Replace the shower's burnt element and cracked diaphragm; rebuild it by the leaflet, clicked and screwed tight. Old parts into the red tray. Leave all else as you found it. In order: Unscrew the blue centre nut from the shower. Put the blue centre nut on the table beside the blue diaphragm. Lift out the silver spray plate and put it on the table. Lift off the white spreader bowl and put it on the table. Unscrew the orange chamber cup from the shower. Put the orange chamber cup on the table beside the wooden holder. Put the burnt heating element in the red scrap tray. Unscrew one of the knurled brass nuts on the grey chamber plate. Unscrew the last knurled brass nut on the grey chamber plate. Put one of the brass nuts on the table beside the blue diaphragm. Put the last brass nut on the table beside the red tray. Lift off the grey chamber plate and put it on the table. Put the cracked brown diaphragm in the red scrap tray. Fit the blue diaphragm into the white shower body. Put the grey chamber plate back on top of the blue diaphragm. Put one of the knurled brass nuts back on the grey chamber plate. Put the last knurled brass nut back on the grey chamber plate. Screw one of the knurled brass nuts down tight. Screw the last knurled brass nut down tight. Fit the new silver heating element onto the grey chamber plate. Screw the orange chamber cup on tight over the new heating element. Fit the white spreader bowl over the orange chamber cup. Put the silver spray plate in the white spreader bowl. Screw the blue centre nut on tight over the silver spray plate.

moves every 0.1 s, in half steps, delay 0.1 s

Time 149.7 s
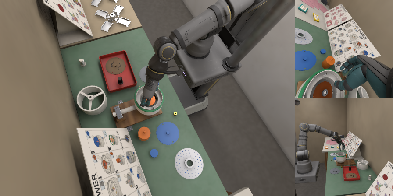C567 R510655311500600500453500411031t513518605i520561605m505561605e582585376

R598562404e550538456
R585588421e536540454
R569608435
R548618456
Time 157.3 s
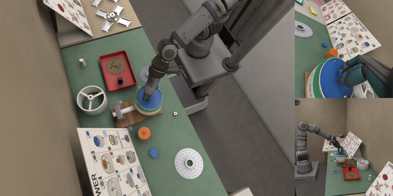C567 R509666322499600498446498416008t512528604i520549605m505549605e577582385

R498512502
R498512502
R500510502
hold
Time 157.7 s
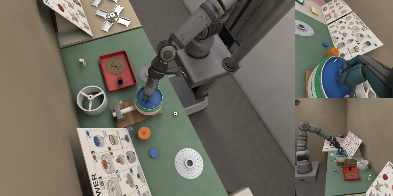C567 R509668322500600498447498415008t513529604i520549605m505549605e576582385

R498500502
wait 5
R500500500t502515495m500493497
R500502500t501507498i499496499m500497499
Rt500499500i500501500m500501500
R500500502i500501500
Rt500498500i500502500m500502500
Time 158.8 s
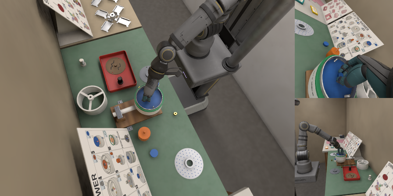C567 R509668322499600498447498415010t513528605i520550606m505550605e576582384

R500496502t500498500i500502500m500502500
R498480500t500496500i500504500m500504500
R498456502t500490500i500510500m500510500
R491428507500496500500t500486500i500514500m500514500
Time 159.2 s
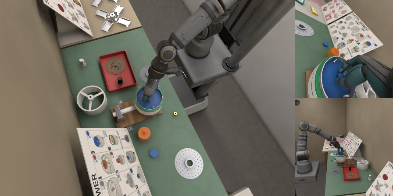C567 R509666322500600498447498415017t513524605i520554606m505554605e576582385

R481414518502488500500t500484500i500517500m500517500e520496517
R462424541502474500500t500485500i500515500m500515500
R450450572502460500500
R461492608502452498500
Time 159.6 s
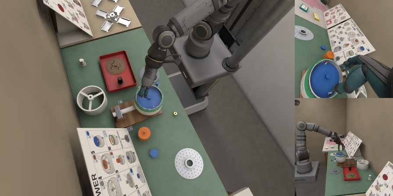C567 R505653326499600499456499410054t513507605i521573606m505573605e578581389

R486526631502450498500
R516556635502456500500m501501500
R533574630500462500500
R539596616500470500500
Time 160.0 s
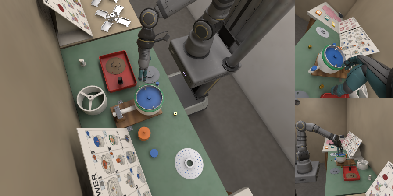C567 R503658348499600500483500401060t513503605i520575606m505576605e573580395

R539612602502476498500
R530620577502484498500
R521614551502490498500
R512596528
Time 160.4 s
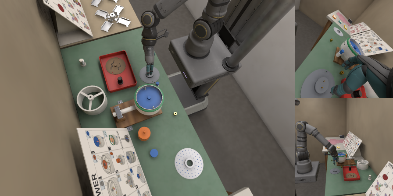C567 R509678365500600499497499400060t513503605i520575606m506576605e567579401

R506572513502496500500
R501540504
hold
hold
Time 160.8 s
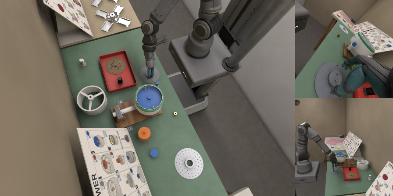C567 R511690368500600500500500400060t513503605i520575606m506576605e554583415

R498500500
hold
hold
R500514500
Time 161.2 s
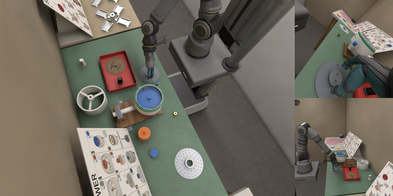C567 R511690368500600500500500400060t513503605i520575606m506576605e554583415

R500526500
R500534500
R498528500
R498518500
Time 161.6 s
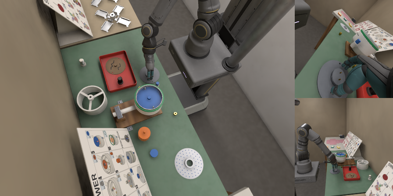C567 R511694368500600500500500400060t513503605i520575606m506576605e550585418

hold
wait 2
Rt500504500i499497499m500495500
hold
Rt500504500i500496500m500495500
